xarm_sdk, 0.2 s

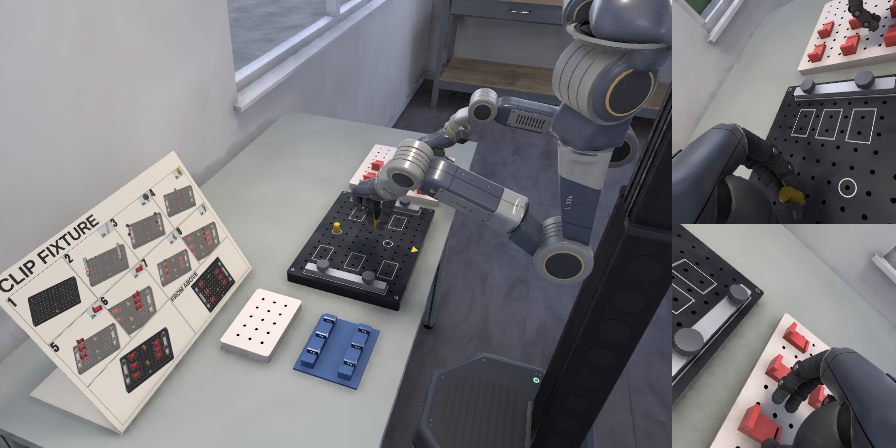R 363 -178 43, -1 0 -100, 100 -1 -1, 31, tips 15 24 124, 24 70 125, 6 70 125, -10 40 66, -21 39 59. L 408 122 88, 3 -2 -100, -71 71 -3, 7, tips 15 -36 124, 24 -59 125, 6 -57 125, -10 -43 56, -22 -42 50. Base. Camera 196 962 709, 28 -76 -59, -94 -35 1
right.set_servo_cartesian([363.2, -177.8, 43.5, -179.6, 0.0, 89.7])
right.set_gripper_position(277)
right.move_thumb(14.9, 23.9, 124.0)
right.move_index(23.7, 70.2, 125.1)
right.move_middle(6.0, 70.3, 124.9)
right.move_ring(-9.7, 40.1, 66.0)
right.move_little(-21.0, 39.0, 59.3)
left.set_servo_cartesian([407.5, 121.9, 88.0, -178.1, 0.3, -135.1])
left.set_gripper_position(64)
left.move_thumb(15.1, -35.6, 124.0)
left.move_index(23.8, -58.8, 125.2)
left.move_middle(6.3, -57.0, 124.6)
left.move_ring(-10.4, -43.2, 55.7)
left.move_little(-22.0, -41.8, 50.5)
base.move(0.0, 0.0, 0.0)

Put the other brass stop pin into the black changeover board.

right.set_servo_cartesian([363.3, -177.7, 43.5, -179.6, 0.0, 89.7])
right.set_gripper_position(274)
right.move_thumb(15.0, 23.8, 124.0)
right.move_index(23.7, 70.5, 125.1)
right.move_middle(6.0, 70.1, 125.4)
right.move_ring(-9.8, 40.6, 65.8)
right.move_little(-21.5, 39.0, 59.5)
left.set_servo_cartesian([391.4, 91.4, 73.8, -177.8, 0.0, -135.1])
left.set_gripper_position(0)
left.move_thumb(16.3, -45.9, 120.8)
left.move_index(22.8, -51.8, 123.5)
left.move_middle(6.0, -53.4, 123.0)
left.move_ring(-10.7, -42.8, 55.7)
left.move_little(-21.5, -41.5, 50.7)
base.move(0.0, -0.1, 0.0)
